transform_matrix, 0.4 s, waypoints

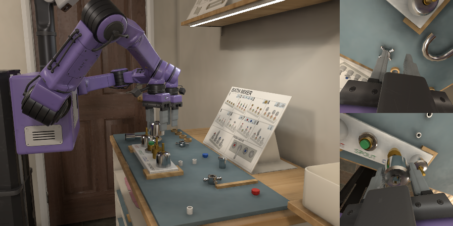R 416 -79 155, 0 -1 -100, 63 -78 1, 51. L 513 117 124, 0 0 -100, -49 87 0, 35. Base. Camera 226 -1140 395, 22 96 -17, 98 -22 -1
right matrix: 0.779 0.627 0.004 0.416 0.627 -0.779 -0.010 -0.079 -0.004 0.010 -1.000 0.155; gripper: 0.051
left matrix: -0.872 -0.490 -0.005 0.513 -0.490 0.872 0.001 0.117 0.004 0.003 -1.000 0.124; gripper: 0.035
base: 0.000 0.000 0.000

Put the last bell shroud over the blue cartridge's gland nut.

right matrix: 0.778 0.629 0.004 0.415 0.629 -0.778 -0.004 -0.075 0.001 0.006 -1.000 0.116; gripper: 0.041
left matrix: -0.872 -0.490 -0.005 0.513 -0.490 0.872 0.001 0.116 0.004 0.003 -1.000 0.124
